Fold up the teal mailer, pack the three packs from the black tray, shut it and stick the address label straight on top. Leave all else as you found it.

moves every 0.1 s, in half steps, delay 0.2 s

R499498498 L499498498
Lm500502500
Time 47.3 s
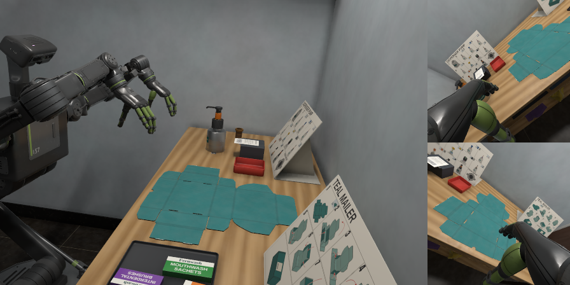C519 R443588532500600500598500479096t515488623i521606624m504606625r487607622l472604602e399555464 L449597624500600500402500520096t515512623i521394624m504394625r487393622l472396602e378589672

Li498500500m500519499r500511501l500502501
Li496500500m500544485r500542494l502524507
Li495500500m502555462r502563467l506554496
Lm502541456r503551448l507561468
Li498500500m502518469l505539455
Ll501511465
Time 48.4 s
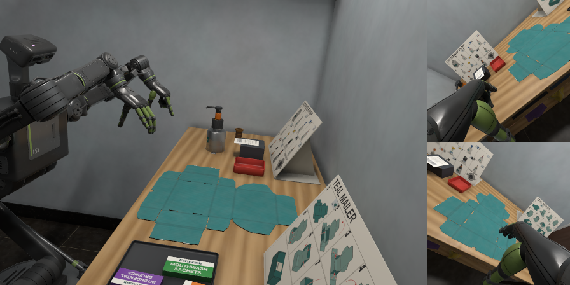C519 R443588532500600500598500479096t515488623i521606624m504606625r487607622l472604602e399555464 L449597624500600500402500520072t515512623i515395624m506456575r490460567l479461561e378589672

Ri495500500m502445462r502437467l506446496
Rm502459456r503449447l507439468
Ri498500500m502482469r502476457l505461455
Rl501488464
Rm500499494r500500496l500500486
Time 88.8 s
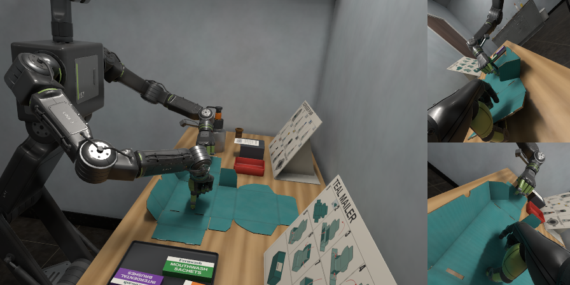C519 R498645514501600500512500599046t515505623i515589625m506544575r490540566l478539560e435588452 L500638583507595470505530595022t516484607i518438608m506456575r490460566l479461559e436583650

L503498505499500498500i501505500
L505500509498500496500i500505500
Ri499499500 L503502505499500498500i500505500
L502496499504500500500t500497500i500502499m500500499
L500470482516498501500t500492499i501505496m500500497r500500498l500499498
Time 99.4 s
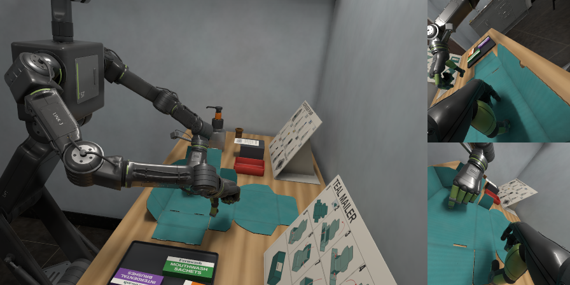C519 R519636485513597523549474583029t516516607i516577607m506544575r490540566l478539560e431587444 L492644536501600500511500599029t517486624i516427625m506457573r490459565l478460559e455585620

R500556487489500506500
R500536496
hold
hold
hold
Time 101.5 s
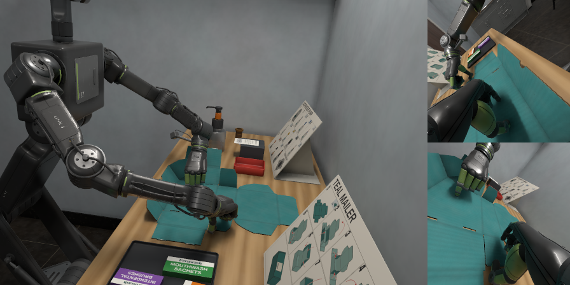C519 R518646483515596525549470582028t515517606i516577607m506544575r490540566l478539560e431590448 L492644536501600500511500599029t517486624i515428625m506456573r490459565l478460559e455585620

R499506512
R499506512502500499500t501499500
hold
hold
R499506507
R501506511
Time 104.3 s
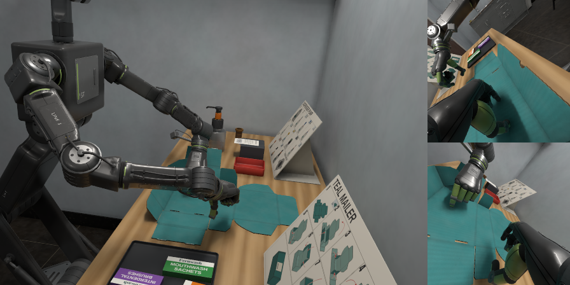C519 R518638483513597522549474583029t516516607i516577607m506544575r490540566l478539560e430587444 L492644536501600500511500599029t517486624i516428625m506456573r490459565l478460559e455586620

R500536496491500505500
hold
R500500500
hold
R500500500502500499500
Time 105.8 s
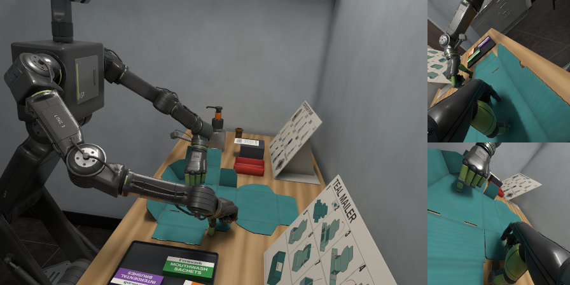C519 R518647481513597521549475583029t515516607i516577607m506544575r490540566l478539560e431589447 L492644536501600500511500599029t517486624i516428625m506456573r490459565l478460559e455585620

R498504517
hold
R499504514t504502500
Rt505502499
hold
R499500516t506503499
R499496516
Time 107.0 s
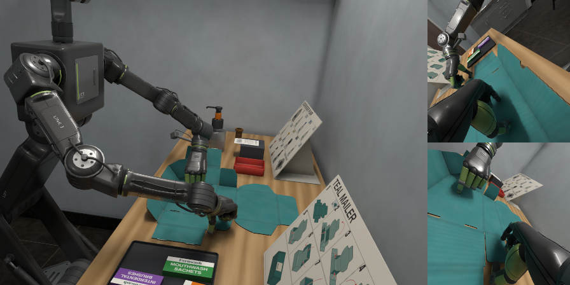C519 R518646482513597521549476584030t514515608i516577607m506544575r490540566l478539560e430589447 L492644536501600500511500599030t517487624i516429625m506456573r490459565l478460559e455585620

R499476528
R499476532t508504497
R497476533
R499476537e502492495
R498480535
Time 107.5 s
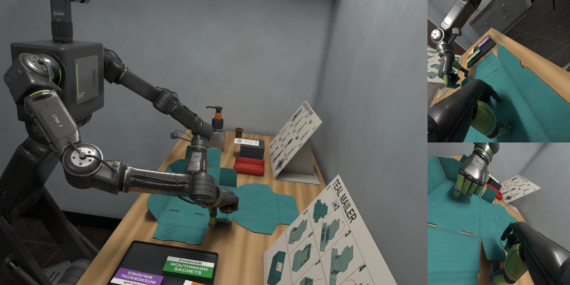C519 R518639484514597521549475584027t515518606i516577607m506544575r490540566l478539560e430588444 L492644536501600500510500599030t518488624i516429625m506456573r490459565l478460559e455585621

R496488518501500502500t507500499
R493500490499502503500t505498500
R494520472497502504500t503496501
R497538461495502503500t497497501
R497554472493500504500t495497501
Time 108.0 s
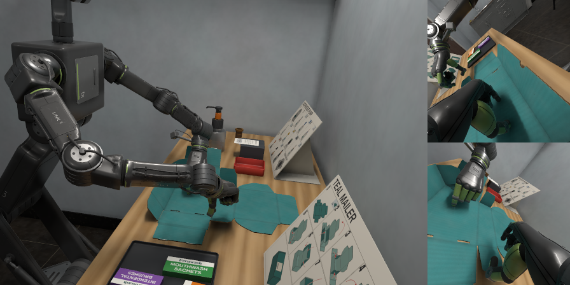C519 R518636485512597520549476584026t522520605i516577607m506544575r490540566l478539560e431586443 L492644537501600500510500599030t517487624i516428625m506456573r490459565l478460559e455585620

R499556485493500504500t495498501
R500536496
Rt498500500
hold
hold
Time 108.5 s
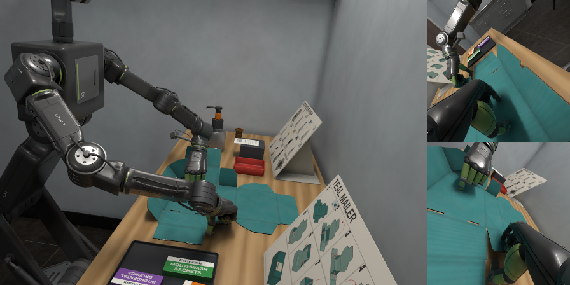C519 R517648480509598516550481585029t517516607i516577607m506544575r490540566l478539560e431588446 L492644537501600500510500599030t517487624i516428625m506456573r490459565l478460559e455585620

hold
hold
R507498505500498500500
R514498513
R512498532498498501500
R505498545
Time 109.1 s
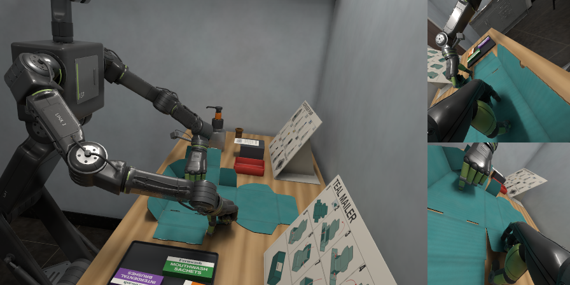C519 R518647481509598516550481585029t516517607i516577607m506544575r490540566l478539560e433587448 L492644536501600500510500599030t517487624i516429625m506456573r490459565l478460559e455585620

R503486537
R501474520
R502468512
R502468517
R502468530496496497500e509484495
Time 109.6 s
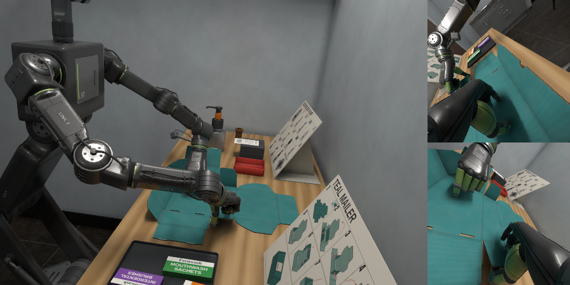C519 R520643489509598515549483585029t516516607i516577607m506544575r490540566l478539560e434587449 L492644536501600500510500599030t518487624i516429625m506456573r490459565l478460559e455585620

R504470543491490496500
R506480551486484491500
R507494557484480491500
R506506567489480492500
R503518575495480496500
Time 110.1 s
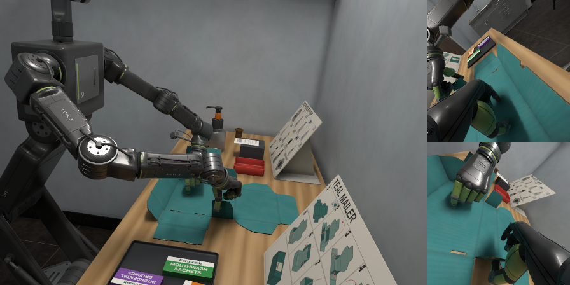C519 R521637500513599507539488591029t516516607i516577607m506544575r490540566l478539560e438583452 L492644536501600500510500599030t517487624i516429625m506456573r490459565l478460559e455585620

R501532567499484498500
R500540552500488500500
R500528525
R499510507
hold
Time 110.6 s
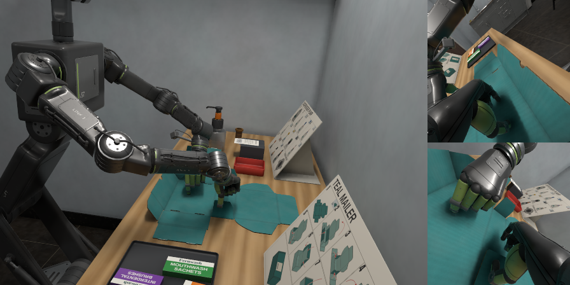C519 R522645515514599507526490596029t516516607i516577607m506544575r490540566l478539560e443585463 L492644537501600500510500599030t518487624i516428625m506456573r490459565l478460559e455585620

hold
hold
Rt501500500
hold
hold
Rt500499500
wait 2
R499466476500504500500
R498436454500510500500
R499428442500514500500e488472434
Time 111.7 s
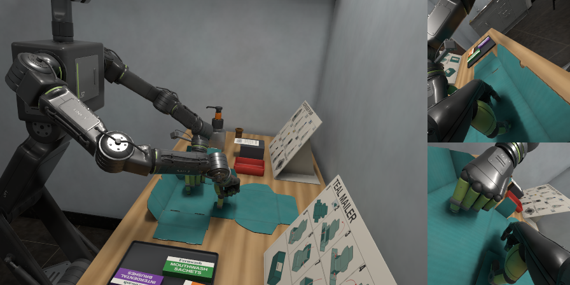C519 R522644515514599507527490596029t516516607i516577607m506544575r490540566l478539560e443585462 L492644537501600500510500599030t518487624i516428625m506456573r490459565l478460559e455585620

R499434442499514503500t499496504i499506507
R499448442496524509500t500492513i499515518
R499464442491534516500t500481517i500527515
R500474444488538520500t498476511
R500478444488542520500t500483504
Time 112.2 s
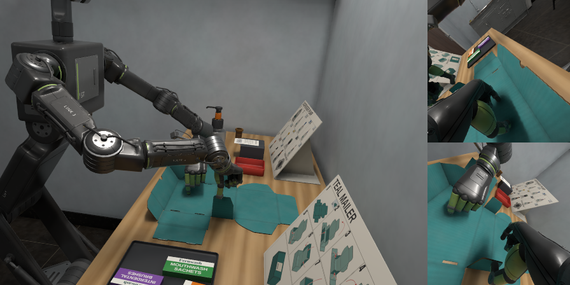C519 R521628499511599502544494590041t516510616i514590622m506544575r490540566l478539560e439578447 L492644536501600500510500599030t518487624i516428625m506456573r490459565l478460559e455585620

R499480442488544520500t500491499
R501480445488540520500
R500488466491524514500
hold
hold
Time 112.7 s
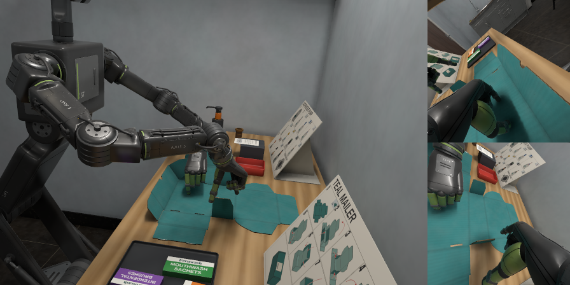C519 R520622483491599491573513567071t516489623i516606624m506544575r490540566l478539560e440571443 L492644536501600500510500599030t518487624i516429625m506456573r490459565l478460559e455585620

hold
R500498500
hold
R501498502
hold
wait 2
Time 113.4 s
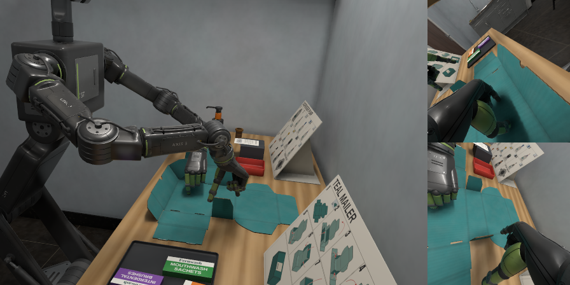C519 R520622483490599490573514566071t516488623i516606624m506544575r490540566l478539560e440571443 L492644536501600500510500599030t518487624i516429625m506456573r490459565l478460559e455585620

R498498501t499499499i500501499
Rt500493497i501508496m499504512r500500506l501499501
Rt500485492i503517491m498524533r498510529l501500516
Rt500479487i505523485m498564538r495545548l497521540
Rt498483487i504514489m499578520r495578536l490561539
Rt499491492i503508492m500558502r499574511l489583507
Rt500496495m500526494r502548491l491563485
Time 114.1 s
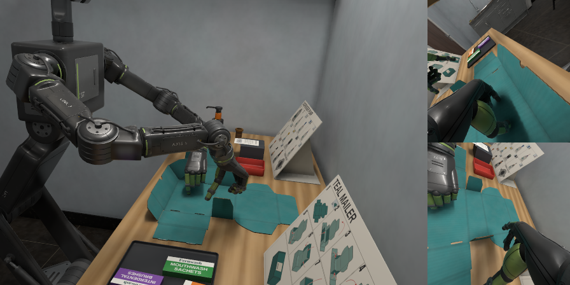C519 R520622483490599490573514566096t515470613i519625613m504584615r486563608l477547591e440571443 L492644536501600500510500599030t518487624i516429625m506456573r490459565l478460559e455585620

Rm500511496r503519491l499529480
Ri500501499m500506497r501509495l501509491
R500506500t500507507i500488510m500490509r501491508l505493507
R500518500t500512510i500488510m500488510r500490509l503492509
R498528501t500511509i500487510m500488509r500488509l502490510
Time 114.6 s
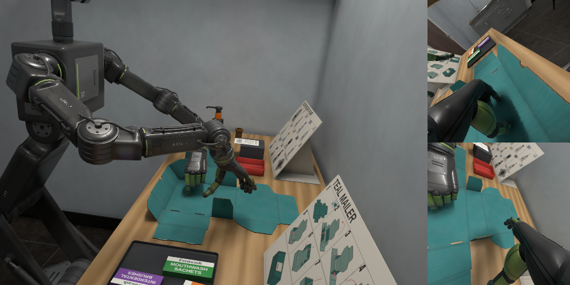C519 R520622483490599490573514566096t515464606i521629607m504630609r488629606l469624584e440571443 L492644536501600500510500599030t518487624i516429625m506456573r490459565l478460559e455585620

R498532501t500509505i500494504
R497530499500502500500t500500501i500498501m500499500
R500528500t500495496i500499500m500499500
R498530501t500497498
R498530501t500501500
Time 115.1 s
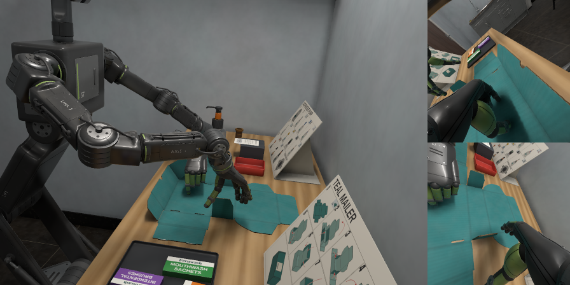C519 R520629483490599490574514566096t515477617i521615619m504616620r488616616l471613596e439574444 L492644536501600500510500599030t518487624i516429625m506456573r490459565l478460559e455585620

R491522500
R479512502t500503502e487502484
R471502504500502500500t500503502i500501500
R467494506502504499500t500504501i500498501m500498501
R467490511501508502500t500499500i500500501m500500501
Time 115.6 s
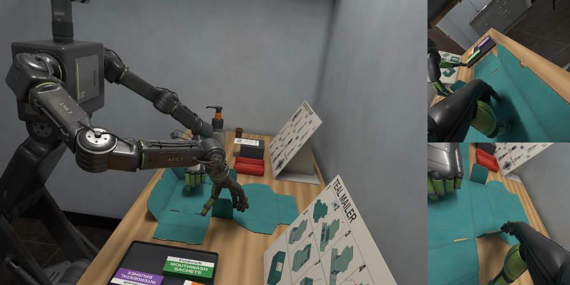C519 R517635484490599490574514566096t515477617i521615619m504616620r488616616l471613596e436577442 L492644536501600500510500599030t518487624i516429625m506456573r490459565l478460559e455585620

R467484515501512502500t500501500m501499500r500497502l500497502
R466482518499514503500m503496501r499500500l501500500
R467480519499516503500t500501500m504494502r500501500l500501499
R468480521501516502500i500500499m504491503
R466482522501514502500m505490503
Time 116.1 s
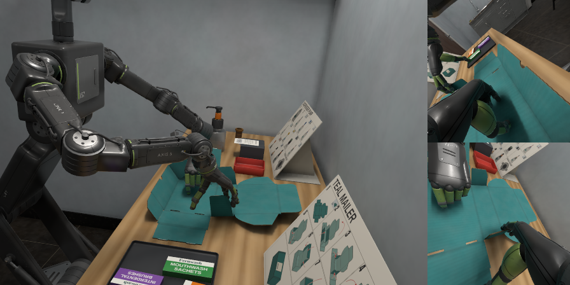C519 R509631487489599492581513557096t515479618i521615619m500622618r487615617l472612597e432576437 L492644536500600500510500599030t518487624i516429625m506456573r490459565l478460559e455585620

R466484522499514503500m505488504
R465486523499516503500m506487504
R463492524499516503500m506487504
R462498522499516503500m506487504
R462502522500516504500m505488503
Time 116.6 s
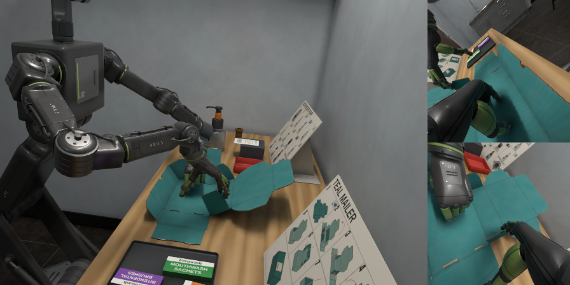C519 R501626493489599494590513543096t515479618i521615618m502619619r488616617l472611598e429576434 L492644536500600500511500599030t518487624i516429625m506456573r490459565l478460559e455585620

R463506524500516504500m504488503
R466504525499518503500m500498500
R463508524499518503500m500501500r503495502e500508504
R462514522502516504500m499503500r504493503
R461520516501516502500m499503500
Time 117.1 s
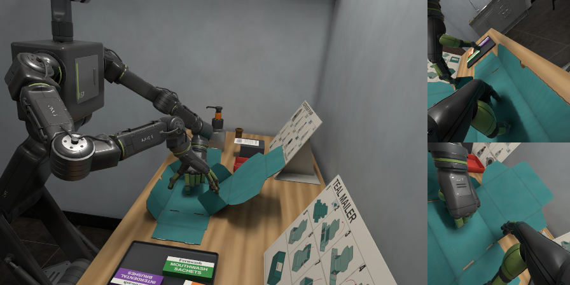C519 R494625498489599496595512528096t515479618i522615618m508609622r484622614l472611598e428579435 L492644536500600500511500599030t517487624i516429625m506456573r490459565l478460559e455585620

R468520508499512503500m498503499r505490504
R480516501m498502499r505488505
Rm497502499r505485506
R496514500m497501499r505484507
Rm496501499r504484507
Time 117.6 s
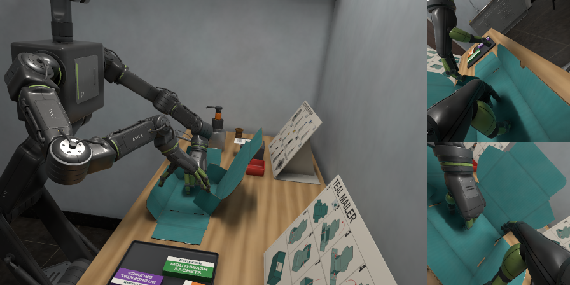C519 R487627502492600498598509517096t515479618i521615618m507614621r486625611l472611597e426581434 L492644536501600500511500599030t517487624i516428625m506456573r490459565l478460559e455585620

Rt501500500r504484507
Rt502500500m496500500r503483507
Rm496500500r503483507
Rr501484507
Rr500486505
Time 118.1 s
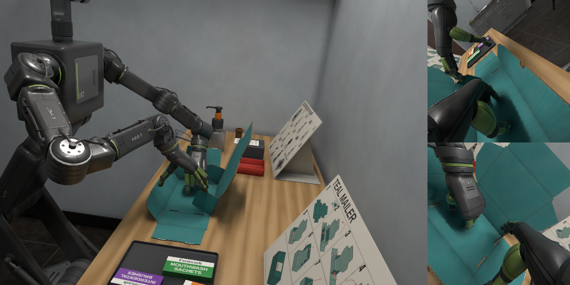C519 R486626502492600498598508517096t516479618i521615618m504616620r490616615l472611597e426581434 L492644536501600500511500599030t517487624i516428625m506456573r490459565l478460559e455585620

Rt499500500m500500501r500491503
Rm502500500r499496501
Rt498500500r499500500
Rr498507500
R501512497501500506500m501500500r498509499
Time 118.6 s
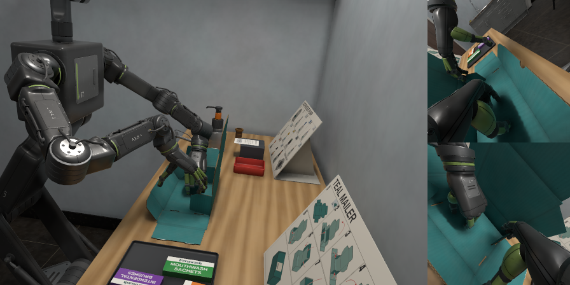C519 R486627502491600497598509517096t516479618i521615618m503616620r491601620l472612597e426581435 L492644536501600500511500599030t517487624i516428625m506456573r490459565l478460559e455585620

R501518497r497511499
R500526496r496511498
R500528496r496509498
Rr493505499
Rm499498501r492505499
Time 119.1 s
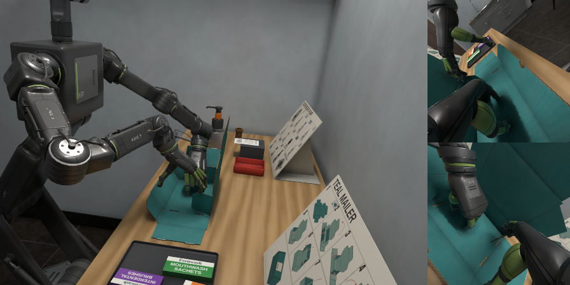C519 R486627503492600498598508518096t515479618i521615618m505616620r492611618l472612597e425582434 L492644537501600500510500599029t517486624i515428625m506456573r490459565l478460559e455586620

Rr494504499
Rm498496502r493504499
hold
Rm499495502r496499501
Rm499495501r499496503
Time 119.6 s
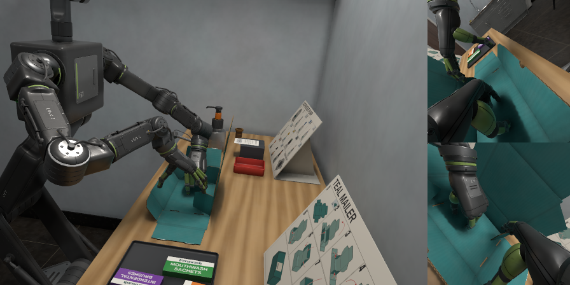C519 R486628503493600498598507518096t515479618i521615618m504618619r485621614l472612597e425582434 L492644537501600500510500599029t517486624i515428625m506456573r490459565l478460559e455586620

Rr500493504
Rr501488506
R496522497t501500500r501488506
R496524497r502487506
R495524496r505486507
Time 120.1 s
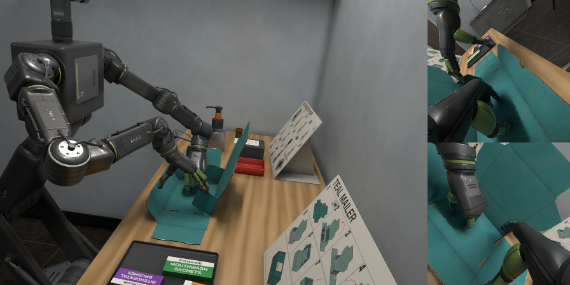C519 R486628502493600498598507517096t515479618i521615618m504615620r482627611l472612597e425582434 L492644537501600500510500599029t517487624i515428625m506456573r490459565l478460559e455585620

Rr506485507
Rr504483508
Rm498499500r505482508
Rr505482508
Rm498500500r506480508
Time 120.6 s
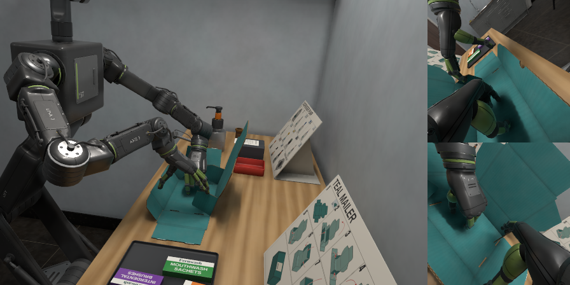C519 R486628502494600498598506517096t516479618i521615618m505614621r483625612l472612597e424582434 L492644537501600500510500599029t517487624i515428625m506456573r490459565l478460559e455585620

Rm498500500r506479508
Rm498501500r506479508
Rr505480508
Rr502483505
R498526496t499500500m500501500r500488504
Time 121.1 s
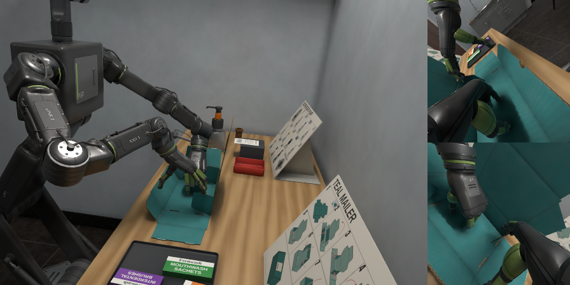C519 R486628502494600498598506517096t516479618i521615618m504614620r489612616l472612597e424582434 L492644537501600500510500599029t517487624i515428625m506456573r490459565l478460559e455586620

R496530497m501501500r500490503
hold
Rr499493503
Rr499494503
Rr498496503
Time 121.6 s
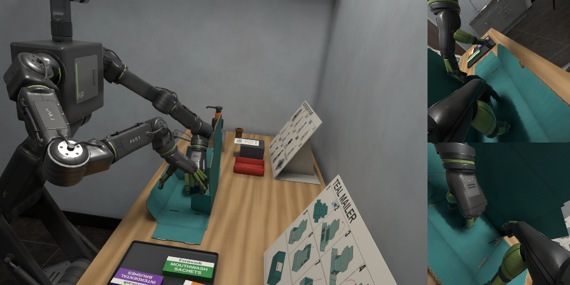C519 R487628502495600498598506517096t515479618i521615618m504615620r491607618l472612597e424582434 L492644537501600500510500599029t517487624i515428625m506456573r490459565l478460559e455586620

Rr498497503
Rr497498502
Rr497500502
Rr496501502
Rr495501501
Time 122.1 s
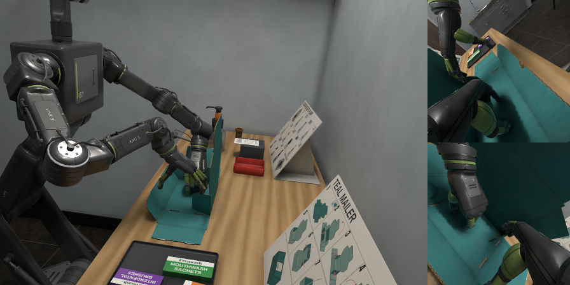C519 R486628503495600498598506517096t515479618i521615618m504615620r491610618l472612597e424583434 L492644537501600500510500599029t517486624i515428625m506456573r490459565l478460559e455586620

Rm500499500r495500501
R500528491r494500501
Rr494501500
Rm500497500r493501500 L497524504
Rr493502500 L498488505
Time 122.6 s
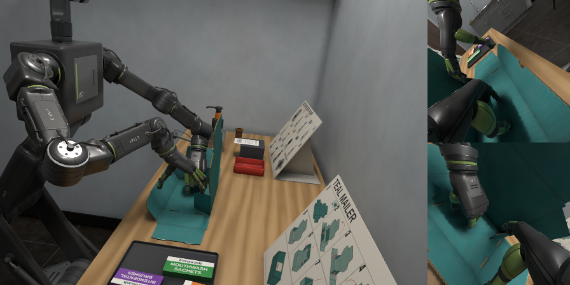C519 R486628503495600498598506518096t515479618i521615618m504617620r491613618l472612597e424583434 L492644537501600500510500599029t516486624i515427625m506456573r490459565l478460559e455586620

Rm499496501r492501500 L500442509503498501500
Rr492501500 L496406522508490494500i500498500m500500501r500500501l501500501
Rm499495502r491501501 L482402539519482488500
Rm500494502 L470432538517484489500t500501500m500500501
L481468519509492495500
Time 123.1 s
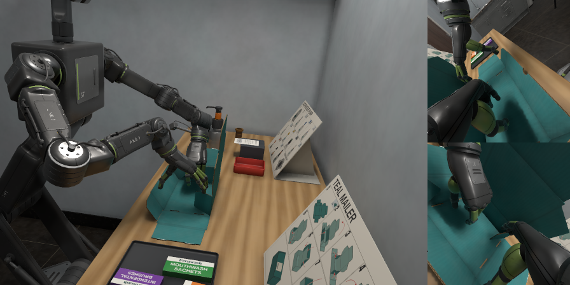C519 R486628503495600498598505519096t515479618i521615618m504618619r488616616l472612597e424583434 L491631541504600505505495600028t515483624i515424626m506456573r490459565l479460559e456578628

Rm500494502r496495503
Rr497492505
Rr500489507
Rm499498501r502486508 L500498500500500500500
Rt501500500r503483509
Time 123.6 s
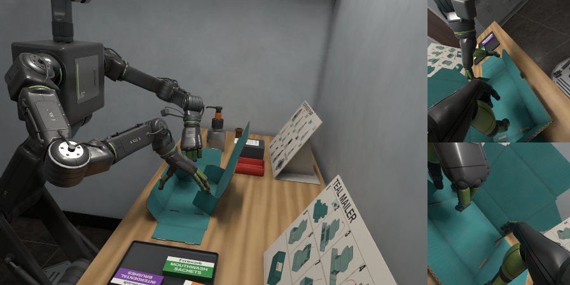C519 R487629502495600498598506518096t515479618i521615618m504613621r479630610l472612597e424583434 L488624545507599511499489599029t515484624i515423625m506456574r490459566l479460560e456575631

R497498499500500500500m499499500r505481510 L497498499
Rm499500500r505479510
Rr506480508
Rt499500500m500502499r506482506
Rm500502499r504482505
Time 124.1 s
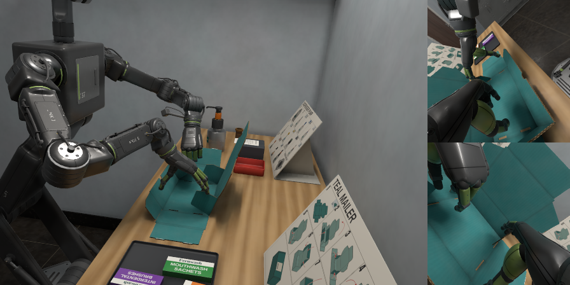C519 R487628502498600497598502518096t516478617i521615618m504612621r482621615l471611597e424583434 L488624545507599511499489599029t515484624i515423625m506456574r490459566l479460560e456575631

Rm500502499r504486504
Rr503491502
Rr502492501
Rr501494501
Rr500498500
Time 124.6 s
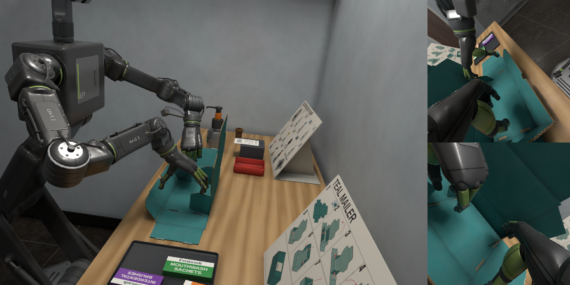C519 R487628502497600498598503518096t515479618i521615618m504615620r489605619l472612597e424582434 L488624545507599512499489599029t515484624i515423625m506456574r490459566l479460560e456575631

R494514501500500509500r500501500 L491492505502498499500
R488530499500500518500r499503500 L473476517506494495500
R485540497501500524500r499504500 L450472524508492494500
R486540494500500522500r498506501 L420486520
Rr497504502 L407508513
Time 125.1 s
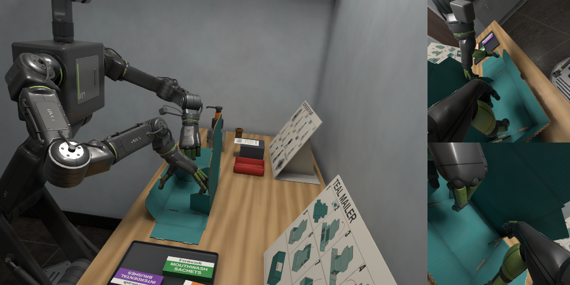C519 R487628503494600498598507518096t515479618i521615618m504615620r491606617l472612597e425582435 L484621547509599514496486599029t515484624i515423625m506456574r490459566l479460560e455573635

Rm500499501 L412522508
Rr496500503 L434538503
Rm499495502r496500503 L469562501
Rm499493502r495501503 L504564498
Rm499491502r495502502 L536532495
